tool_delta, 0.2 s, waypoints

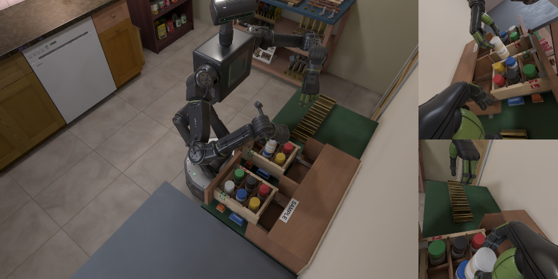R 279 960 742, -5 97 25, 98 0 20, 35, tips 16 18 124, 24 68 125, 7 69 126, -10 42 56, -22 42 51. L 442 949 963, -1 100 -1, 22 1 98, 49, tips 15 -15 124, 24 -79 125, 6 -79 125, -10 -40 66, -22 -39 59. Base. Camera 1213, 0 79 61, 100 1 0

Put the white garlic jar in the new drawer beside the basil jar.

R539477518503501487486t501522495i499490498m500488496r500500500l501499501 L500500500t500500500i500499500m500499500r500500500l500500500
